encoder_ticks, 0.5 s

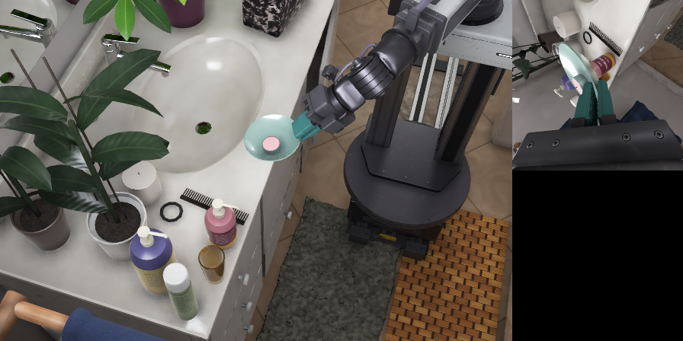R joints 22 13 13 -32 -57 141, 509 -270 241, 34 -62 -71, -31 64 -71, 6. Torso joints 681. Base. Camera 1242 -103 1257, -51 -19 -84, -31 95 -2
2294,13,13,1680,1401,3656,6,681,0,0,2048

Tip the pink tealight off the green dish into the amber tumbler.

2180,57,57,1693,1308,3743,0,681,0,0,2048
